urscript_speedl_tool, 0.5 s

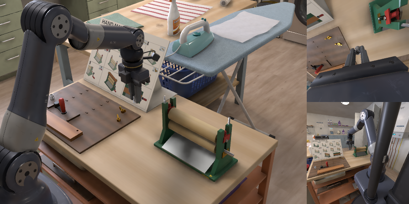R -90 694 1099, 0 100 0, 68 0 -73, 17. Base. Camera 860, -2 55 84, 100 4 0

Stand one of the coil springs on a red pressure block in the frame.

speedl(in_tool([0.080, 0.146, -0.114, 0.00, 0.00, -0.05]), a=5)
rq_move(255)
set_base([0.000, 0.000, 0.000])
